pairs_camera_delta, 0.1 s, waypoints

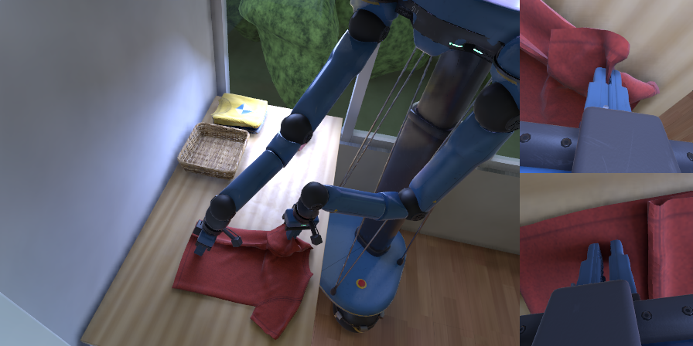R -193 247 1130, -40 66 63, 20 -61 77, 11. L 101 197 1116, -21 60 77, 96 0 27, 4. Base. Camera 1036, 3 -66 -75

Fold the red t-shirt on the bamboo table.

R: position x=+0 y=+1 z=+2 rotation rx=+0.0 ry=+0.2 rz=-0.1 grip=+1 | L: position x=+1 y=+15 z=+32 rotation rx=-1.5 ry=+3.6 rz=-3.2 grip=-3 | base forward=+0 left=+0 turn_left=+0.0
